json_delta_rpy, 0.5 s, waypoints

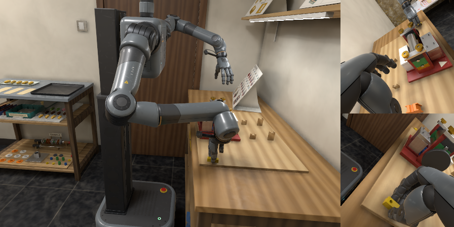R 376 -275 781, 1 0 -100, 2 100 0, 10, tips 17 34 124, 25 61 125, 6 59 125, -13 40 65. L 454 264 985, 1 -1 -100, -30 96 -1, 96, tips 17 21 117, 30 -114 118, 6 -116 120, -19 -115 116. Base. Camera 238 -1076 1283, -5 93 -37, 100 7 4

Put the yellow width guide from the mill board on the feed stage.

{"right": {"position": {"x": 0.1, "y": 0.0, "z": 17.5}, "grip": 0.00, "thumb": {"thumb_x": 0.9, "thumb_y": 15.1, "thumb_z": -5.7}, "index": {"index_x": -0.5, "index_y": -6.9, "index_z": -2.0}, "middle": {"middle_x": 0.0, "middle_y": -8.8, "middle_z": -3.9}, "ring": {"ring_x": -0.1, "ring_y": 0.0, "ring_z": -5.7}}, "left": {"position": {"x": 0.0, "y": 0.1, "z": 0.0}, "thumb": {"thumb_x": -0.4, "thumb_y": 0.5, "thumb_z": 0.0}, "index": {"index_x": -0.3, "index_y": 0.4, "index_z": 0.1}, "middle": {"middle_x": 0.0, "middle_y": 0.0, "middle_z": -0.1}, "ring": {"ring_x": -0.4, "ring_y": -0.6, "ring_z": -0.2}}, "base": {"forward": -0.1, "left": 0.0, "turn_left": 0.0}}
